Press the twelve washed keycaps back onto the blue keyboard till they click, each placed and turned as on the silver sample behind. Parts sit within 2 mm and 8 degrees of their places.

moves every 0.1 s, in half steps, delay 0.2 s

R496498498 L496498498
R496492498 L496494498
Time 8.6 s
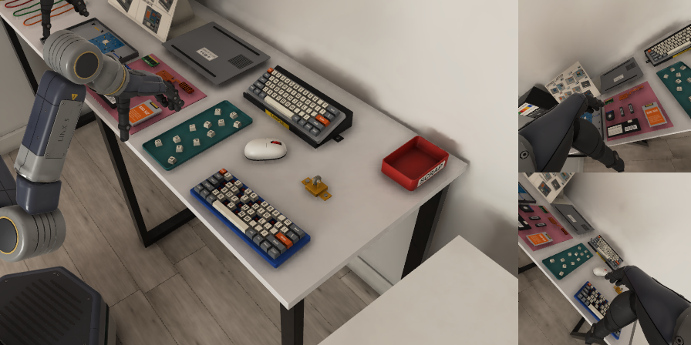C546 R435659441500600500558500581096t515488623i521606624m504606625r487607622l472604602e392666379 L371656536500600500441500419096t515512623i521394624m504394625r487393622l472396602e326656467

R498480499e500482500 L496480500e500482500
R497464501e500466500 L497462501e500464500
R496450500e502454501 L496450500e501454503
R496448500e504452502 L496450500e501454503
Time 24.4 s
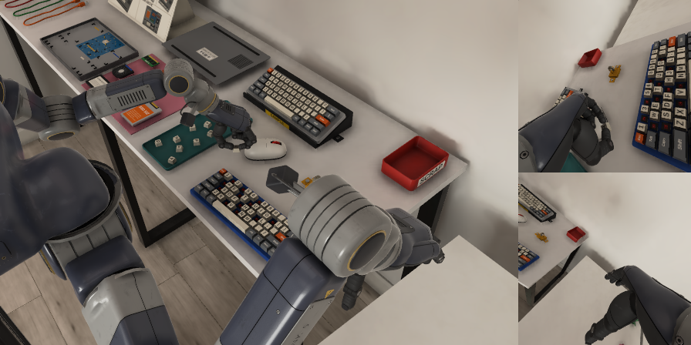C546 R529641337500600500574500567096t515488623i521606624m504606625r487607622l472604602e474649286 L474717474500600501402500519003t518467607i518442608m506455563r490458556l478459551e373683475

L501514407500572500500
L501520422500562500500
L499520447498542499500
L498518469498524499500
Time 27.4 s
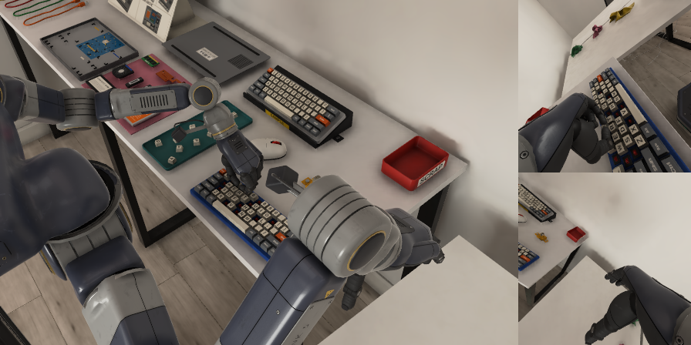C546 R529641337500600500574500567096t515488623i521606624m504606625r487607622l472604602e474649286 L477721451500600500433500574000t518464607i519445608m506457574r490460566l479461560e385679476

Lt500497500
Lt500496500
L496500498t500495500
L494516498t500498499i500502499l500500499
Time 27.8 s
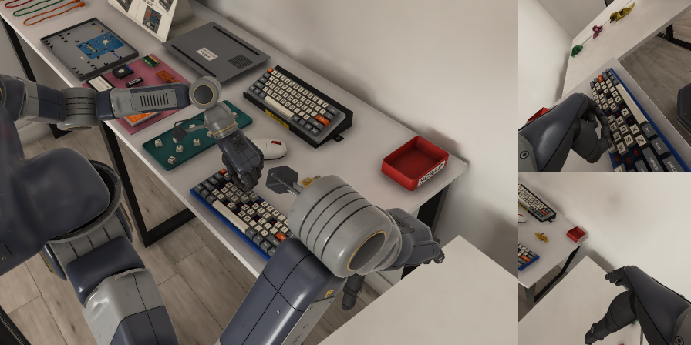C546 R528641337500600500574500567096t515488623i521606624m504606625r487607622l472604602e474649286 L477721451500600500433500574000t518462607i520448608m506457574r490460566l479461560e385679476

L493530495t500498498i500504498m500500497r500499498l500500498
L495526496i500504498r500500497l500500497
L496514498m500500497
L496512500m500500497r500500497l500500498
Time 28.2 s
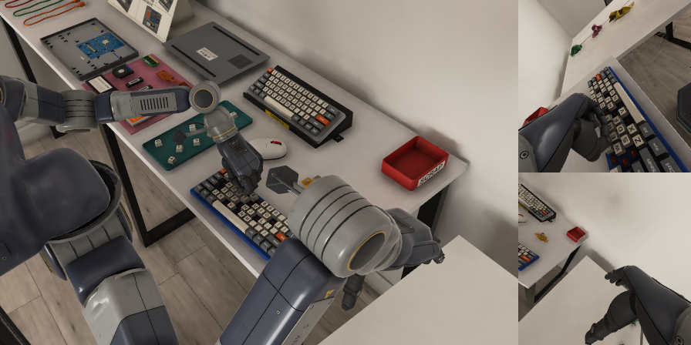C546 R529641337500600500574500567096t515488623i521606624m504606625r487607622l472604602e474649286 L476725451500600500433500574000t517460607i519449608m507457573r490460565l479461559e384680475

L496516500l500499498
L497520501m500500498r500499498
L497526503
L495524502
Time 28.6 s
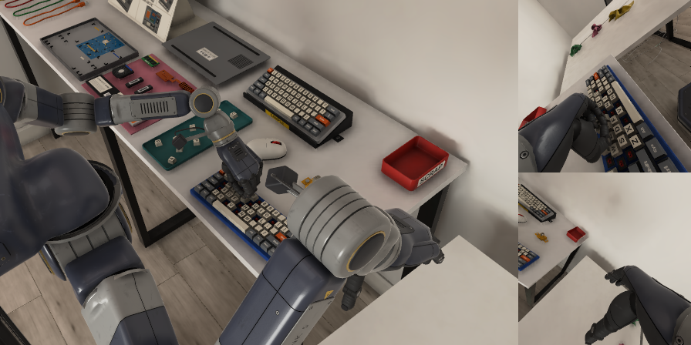C546 R528641337500600500574500567096t515488623i521606624m504606625r487607622l472604602e474649286 L476727450501600500433501574000t517460605i519450607m507457570r490460562l478460556e384681474

L495524502m500500499
hold
hold
L495494502
L492468503i500501501e498488514
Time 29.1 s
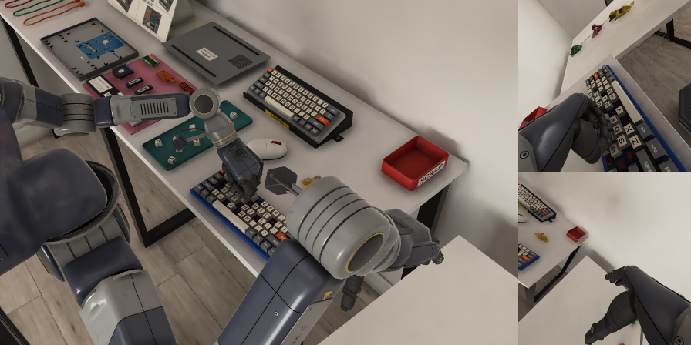C546 R528641337500600500574500567096t515488623i521606624m504606625r487607622l472604602e474649286 L477727450501600500433501574000t517461605i520450606m507457568r490459561l478460555e385681474

L490456509500496500500t501500500i500498500m500500501r500500501l501501501
L479462519500490500500t501506500i499490500m500500502r500500502l500500502
L455474544500476500500t500510500i498486500r500502503
L431484570500462500500t500510501m500500502r500501503l500500502
